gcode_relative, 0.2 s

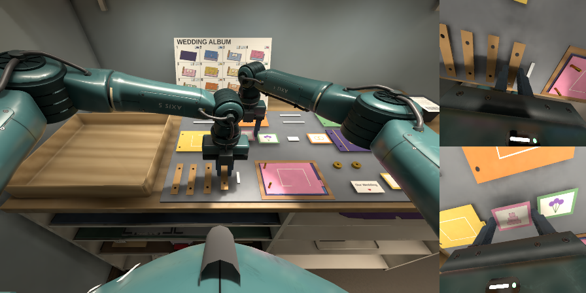R 595 -87 42, 0 1 -100, 1 -100 -1, 74. L 418 -12 45, 0 1 -100, 0 -100 -1, 19. Base. Head 0 44. Camera 112 0 439, 72 0 -69, 0 -100 0

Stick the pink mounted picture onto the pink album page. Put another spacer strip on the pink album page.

T1 G91 G1 X0.1 Y-17.0 Z19.6 A0.0 B0.0 C0.0 S67.9
T2 G91 G1 X1.0 Y-25.0 Z18.4 A0.0 B0.0 C0.0 S12.9
